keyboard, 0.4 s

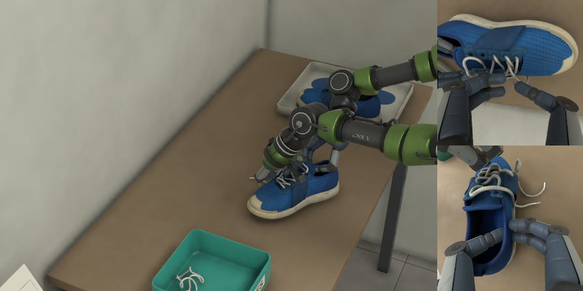R 222 1158 1479, -57 75 -33, -48 1 88, 1, tips 0 -11 128, 12 7 130, -12 8 131. L 136 1118 1418, 1 86 51, -86 27 -44, 12, tips 0 15 130, 12 -14 131, -12 -14 130. Base. Camera 1213, -1 59 81, 100 1 0

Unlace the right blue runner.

R> x1 L> d3 r19 w7 k7 e4 l7 z22 thumb 0 8 0 index 0 -7 -1 middle 0 -8 -1
